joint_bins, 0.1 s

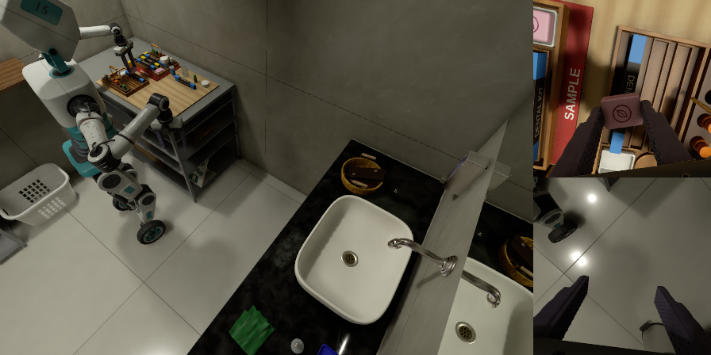R joints 76 105 -62 121 -79 100 -29, 278 -470 1033, 0 0 -100, 74 -67 0, 87. L joints 91 66 -97 81 -89 85 -45, 488 462 924, 0 0 -100, -86 -51 0, 50. Torso joints 385. Base. Camera -34 -1420 2007, 42 43 -80, 73 -68 1

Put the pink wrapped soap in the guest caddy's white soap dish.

128 128 128 128 128 128 128 172 127 134 129 121 128 129 101 96 128 128 128 128
